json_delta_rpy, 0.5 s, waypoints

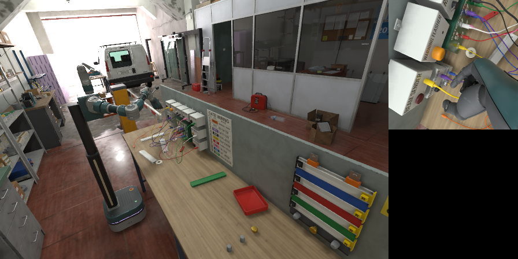R 608 -116 1212, 51 67 -54, 16 -69 -70, 14, tips 15 26 124, 15 68 125, 6 43 74, -10 40 66, -21 39 60. Base. Camera 80 -1814 1763, 40 80 -44, 86 -49 -11

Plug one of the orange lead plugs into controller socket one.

{"arm": {"position": {"x": -74.0, "y": 19.6, "z": -16.4}, "rotation": {"roll": -9.5, "pitch": -4.0, "yaw": 28.7}, "grip": 0.09, "thumb": {"thumb_x": 0.0, "thumb_y": 5.1, "thumb_z": -0.4}, "index": {"index_x": 0.7, "index_y": -4.2, "index_z": -0.4}, "middle": {"middle_x": -1.0, "middle_y": 0.4, "middle_z": -0.5}, "ring": {"ring_x": -0.5, "ring_y": 0.9, "ring_z": -0.5}, "little": {"little_x": 0.8, "little_y": -0.5, "little_z": -0.4}}, "base": {"forward": 0.1, "left": -0.1, "turn_left": 0.0}}
